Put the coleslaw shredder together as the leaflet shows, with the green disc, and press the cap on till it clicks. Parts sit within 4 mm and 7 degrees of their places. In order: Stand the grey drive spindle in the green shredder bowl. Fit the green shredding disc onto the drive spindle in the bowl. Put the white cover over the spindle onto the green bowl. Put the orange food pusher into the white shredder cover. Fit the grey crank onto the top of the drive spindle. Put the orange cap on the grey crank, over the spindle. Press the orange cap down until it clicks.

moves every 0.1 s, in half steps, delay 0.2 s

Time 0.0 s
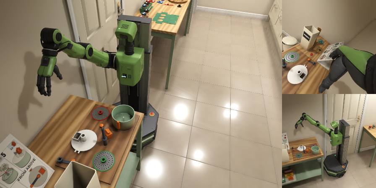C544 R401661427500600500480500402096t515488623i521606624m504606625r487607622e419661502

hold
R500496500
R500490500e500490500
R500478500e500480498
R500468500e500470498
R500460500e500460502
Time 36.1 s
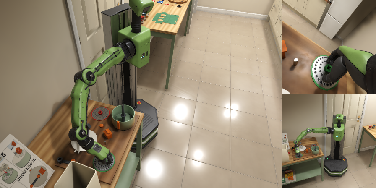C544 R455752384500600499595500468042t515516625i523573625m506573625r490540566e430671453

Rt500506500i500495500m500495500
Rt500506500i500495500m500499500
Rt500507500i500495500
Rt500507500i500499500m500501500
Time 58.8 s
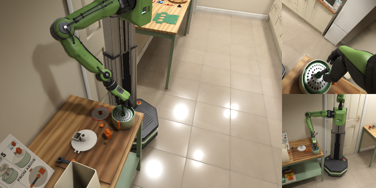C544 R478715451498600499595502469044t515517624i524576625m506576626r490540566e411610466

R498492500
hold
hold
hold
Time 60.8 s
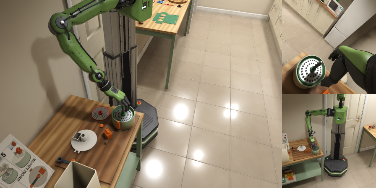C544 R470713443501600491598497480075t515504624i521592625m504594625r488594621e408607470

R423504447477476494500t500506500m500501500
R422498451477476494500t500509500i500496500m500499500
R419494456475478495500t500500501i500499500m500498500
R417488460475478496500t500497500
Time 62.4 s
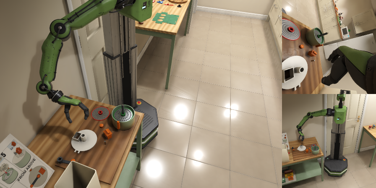C544 R423707416524582448594492532063t515508624i521586625m504586625r488587622e404619479

R502522502e500526500
R500538500e500538502
R500550498e499546504
R500558498e499552506
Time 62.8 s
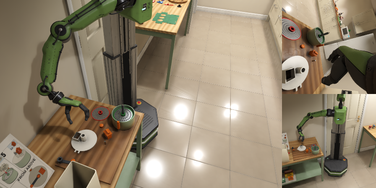C544 R423711416524582448594492532063t515508624i521586625m504586625r488587622e403621479

R500554498e499550504
R500548498e500548502
R500546498502498498500e500546500
R500548498e500546502
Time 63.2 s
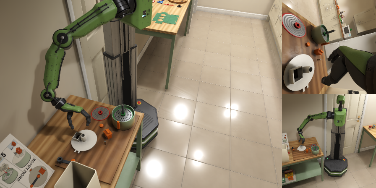C544 R423722416523582447595493531063t515508624i521586625m504586625r488587622e403631480

R500548498e500546500
R500542498e500542498
R500530498e501536496
R500514498
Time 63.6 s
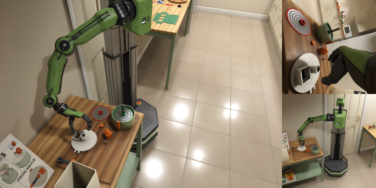C544 R423732416524582447595493531063t515508624i521586625m504586625r488587622e403642480

hold
hold
hold
hold
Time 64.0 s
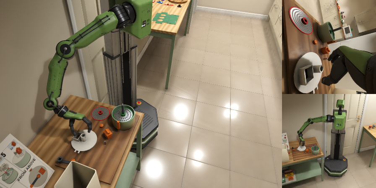C544 R423735415524582448595492532063t515508624i521586625m504586625r488587622e404646479

R500528502495508505500t500503500i500497500m500498500r500498500
R503552504490514510500t500506500i500495500m500495500r500495500
R503550506490514510500i500495500
R501534504493510505500t500505500i500495500m500495500r500495500
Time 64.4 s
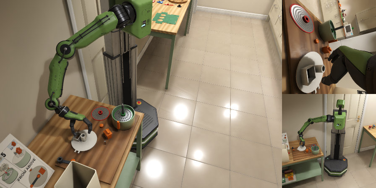C544 R423738416520581445596495528060t515509624i521584625m504585625r488586622e403647480

R500518502496504503500t500504500i500495500m500495500r500495500
Rt500504500i500495500m500495500r500495500
Rt500504500i500495500m500495500r500495500
R500500502500500500500t500504500i500495500m500495500r500495500
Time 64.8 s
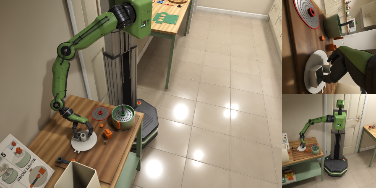C544 R423745416514579440597500522048t515515624i521578625m504578625r488579622e402652484

Rt500504500i500495500m500495500r500495500
Rt500504500i500495500m500495500r500495500
Rt500504500i500495500m500495500r500495500
Rt500504500i500495500m500495500r500495500
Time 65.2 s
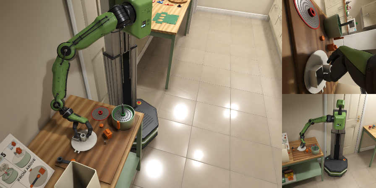C544 R423745416514579440597500522037t515520624i521572625m504572625r488573622e402652484

Rt500499500i500495500m500495500r500495500
Ri500495500m500498500r500495500
Rt500504500i500499500r500494500
Rt501511498i500496499m500499499
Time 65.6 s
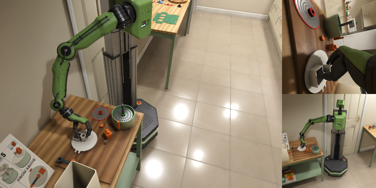C544 R423745416514579440597500522030t515521624i521566626m504567625r488567622e402652484

Rt501514497i500495498m500498499
Rt501508499i500497499m500499500
Rm500498499
hold
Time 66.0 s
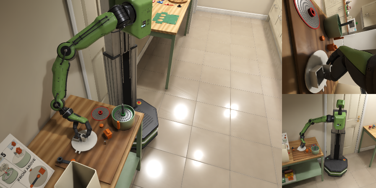C544 R423745416513579440597500522027t514524624i521565625m504567625r488562622e402652484

hold
hold
R500492500e500494502
R500480500e500480502
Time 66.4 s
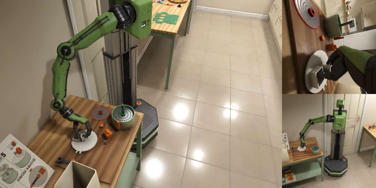C544 R423745416513579440597501522027t514524624i521565625m504568625r488562622e402652484

R502466502t501507499i500495499m500496500r500498500e500468500
R502454502t500507498i500495499m500496500e500458500
R500444502t500507498i500495499m500496500r500497500e501450496
R500442502t501507498i500496499m500496499r500497500e501450496
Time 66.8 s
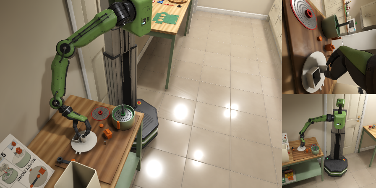C544 R423740416514579440597500522017t515530624i521561624m504564625r488561622e402648484

R500450502t501506499i500496499e500454498
R500454502t499497503i500500502m500497501r500495500e500456500
R500506500500500500500t499496503i500501502m500497501r500495500e499500506
Rt499498502i500499501m500497501r500495500e500526500
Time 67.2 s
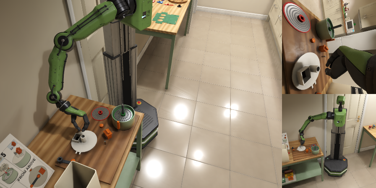C544 R423728416514579441597500523005t516538622i521556623m504560624r488558622e403637483

Rt500504500i500495500m500495500r500496500
R499500494t500505500m500495500
Rt500505500i500495500m500495500
R502496502502502500500t500496500i500504500m500506500r500508499
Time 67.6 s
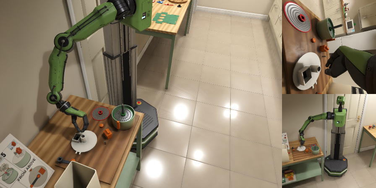C544 R423731416515579441597500523004t515536624i521555625m504556625r488552622e403638483

R503492493509510496500t500486500i500516500m500516500r500518500
R503488485515516493500t500478500i500527501m500520500r500522500
R502492487511512494500t500474500i500528500m500526500r500522501
R501496496
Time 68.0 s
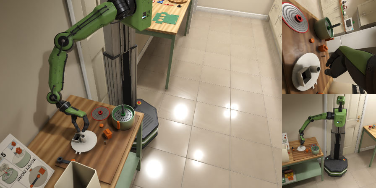C544 R423730415513582444598497519017t515531624i521562626m504564625r488563622e403637483

Rr500513500
hold
hold
hold
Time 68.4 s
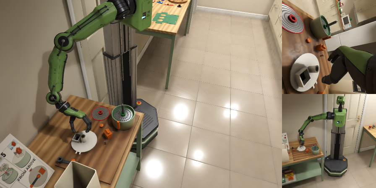C544 R423729414513583446599494515061t515509624i521585626m504585625r488583622e403637482

R500502502
hold
hold
hold
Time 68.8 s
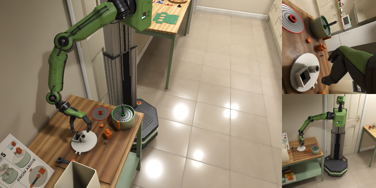C544 R423729414513583446599494515062t515508624i521586625m504586625r488586622e403637482

R502504500
R502516500e500516500
R500528500e500528500
R498530500e500530500
R500518498e500520498
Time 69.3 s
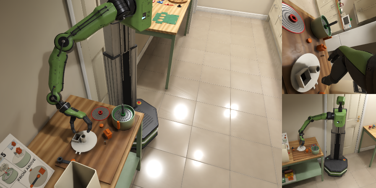C544 R423731414513583446599494515062t515508624i521586625m504586625r488586622e403639482

hold
hold
hold
R500500502
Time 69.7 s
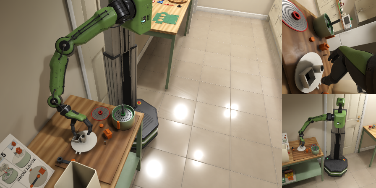C544 R423735414513583446599494515062t515508624i521586625m504586625r488586622e403643482

Rt500502500i500499500m500499500r500499500
R500516502496506503500t500506500i500495500m500495500r500495500
R503542504489512506500
R503548506487514508500t500505500i500495500m500495500r500495500
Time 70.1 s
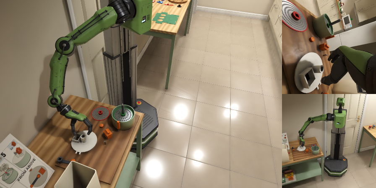C544 R423735414512583446599495514061t515509624i521585625m504585625r488586622e403643482

R503540506491512506500t500504500i500495500m500495500r500495500
R501524504494508503500t500504500i500495500m500495500r500495500
Rt500504500i500495500m500495500r500495500
Rt500504500i500495500m500495500r500495500
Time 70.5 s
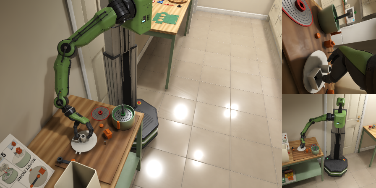C544 R423744415503579439600500505048t515515624i521578625m504578625r488579622e403649487

Rt500504500i500495500m500495500r500494500
Rt500504500i500495500m500495500r500494500
Rt500504500i500495500m500495500r500494500
Rt500504500i500495500m500495500r500494500
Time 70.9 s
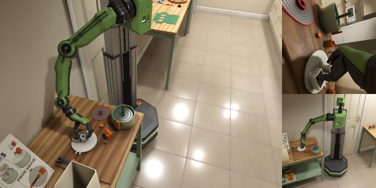C544 R423744415503579438600500505037t515520624i521572626m504572625r488572622e403651488

Rt500504500i500495500m500495500r500494500
Rt500504500i500494500m500495500r500494500
Rt499500500i500494500m500498500r500494500
Ri500494500m500500499r500494500
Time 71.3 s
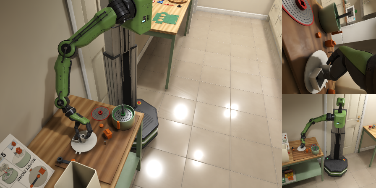C544 R423744415503579439600500505028t515524625i521566626m504567626r488565622e403651488

Rt500506499i500498499m500498499r500497500
Rt501514497i500496498m500496499
Rt502515497i499495498
Rt502512497
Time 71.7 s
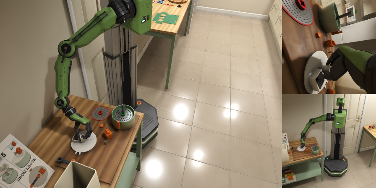C544 R423744415503579439600500505026t514523625i521563626m504566625r488559622e403651488

R502500500t501510497i499494498m500496498
Rt500509498i500494498
Rt500510498i500493498m501494498r500499500
hold
hold
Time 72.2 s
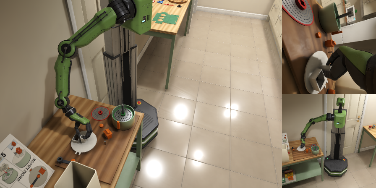C544 R423744415503579438600500505020t515528624i521561625m504565625r488559622e403651488

hold
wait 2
R500498500
R500488500e500490500
R500474500e500474500
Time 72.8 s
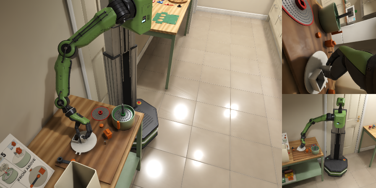C544 R423744415503579438600500505020t515528624i521561625m504565625r488558622e403651488

R500458502e500460498
R501446504e499450496
R500442502t499512496e499446494
R502444502t499514496i500493498m500494498e499448496
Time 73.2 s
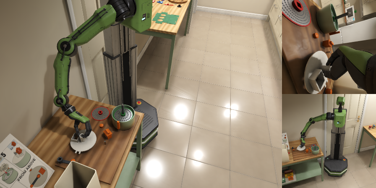C544 R423740415503579439600500505020t515528624i521561625m504564625r488558622e403646488

R502450502t500516496i500492498e500452498
R501452504m500493498e500454500
R501456504i499491497m500492497r500499500e500460502
R501468504m500491497e501470506
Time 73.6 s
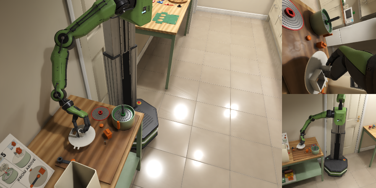C544 R423728414504579439600500506019t514528624i521560625m504565626r488558622e403634487

hold
hold
hold
hold
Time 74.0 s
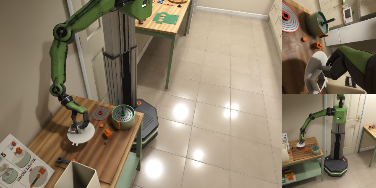C544 R423722415503579438600500505018t514528624i521560625m504564626r488557622e403628488

hold
R516484509500484500500t500517495
R532468519500468500500
R539462521500460500500
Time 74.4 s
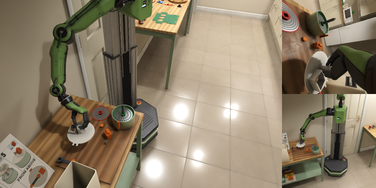C544 R423722415503579439600500505018t514528624i521560625m504564626r488557622e403628488

R539464523500460500500
R539464521500460500500
R539464521500462500500
R539466521500462500500
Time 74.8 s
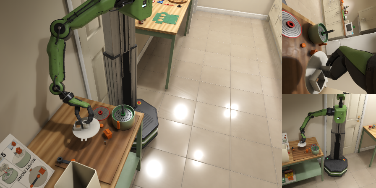C544 R431715419518579441595500530018t514528624i521560625m504564626r488557622e402620483

R539466521500462500500
R539466521500462500500
R538466519500460500500
R540468519500462500500
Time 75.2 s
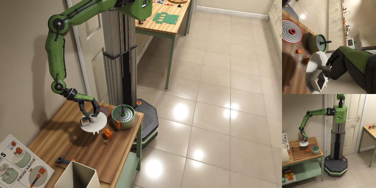C544 R440708424534579448583501556018t514528624i521560625m504564626r488557622e404611477

R542470519500462500500
R540470519500462500500
R538472517502464500500
R525482512502478500500
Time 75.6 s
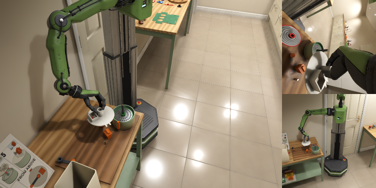C544 R449701429547578460563501577018t514528624i521560625m504564626r488557622e409603468

R509494504500492500500
hold
hold
hold
